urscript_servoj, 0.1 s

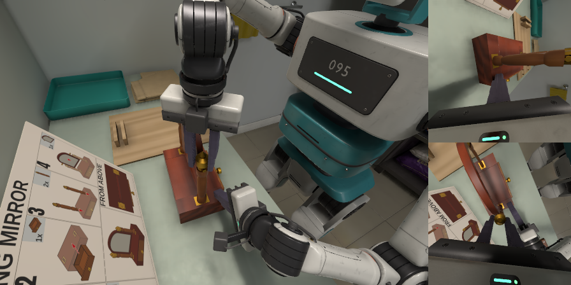R joints 116 10 -106 82 -63 84 16, 460 -7 1036, 0 0 -100, -78 63 0, 31. L joints 19 18 -21 107 -109 87 37, 408 1 879, -1 -80 -60, -2 -60 80, 0. Torso joints 363. Base. Camera 576 244 1367, -35 -62 -70, -89 45 6
servoj([2.0236, 0.1739, -1.8461, 1.4354, -1.0979, 1.4626, 0.2844]) # right
rq_move(193) # right
servoj([0.3357, 0.3069, -0.3674, 1.8648, -1.8981, 1.5252, 0.6480]) # left
rq_move(255) # left
set_torso([0.363])
set_base([0.000, 0.000, 0.0000])

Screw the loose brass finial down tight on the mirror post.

servoj([2.0397, 0.1707, -1.8690, 1.4293, -1.0768, 1.4500, 0.4961]) # right
rq_move(173) # right
servoj([0.3343, 0.3045, -0.3815, 1.8522, -1.9209, 1.5243, 0.6469]) # left
